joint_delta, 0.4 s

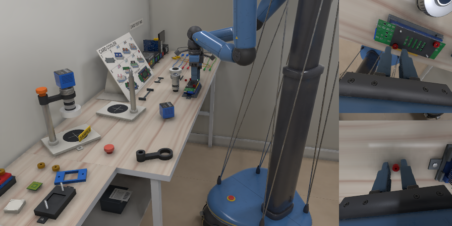R joints -34 30 45 0 -75 -16, 503 66 14, 0 -1 -100, -77 64 0, 24. L joints 1 -14 117 0 -103 -133, 343 223 103, 0 0 -100, 75 -67 0, 20. Torso joints 839. Base. Camera -806 1163 646, 74 -50 -45, -57 -82 -2

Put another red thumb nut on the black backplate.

R500500500500500500476 B500500500
